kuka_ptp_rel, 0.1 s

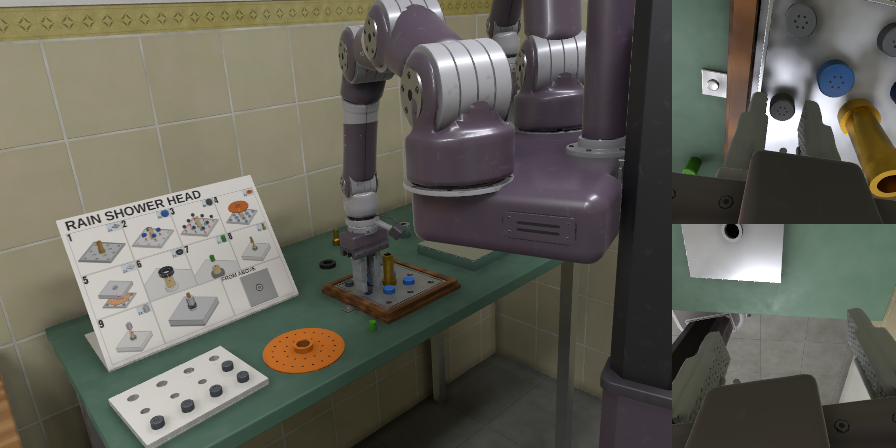R joints 56 11 27 100 1 42 -57, 263 -491 316, 1 0 -100, 0 -100 0, 94. L joints -37 64 21 76 0 19 23, 399 -71 40, 0 0 -100, -25 -97 0, 27. Torso joints 857. Base. Camera -211 756 510, 61 -73 -31, -79 -61 -10

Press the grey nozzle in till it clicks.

L: PTP_REL {A1 0.12, A2 -0.25, A3 -0.01, A4 0.15, A5 0.01, A6 0.11, A7 -0.13}
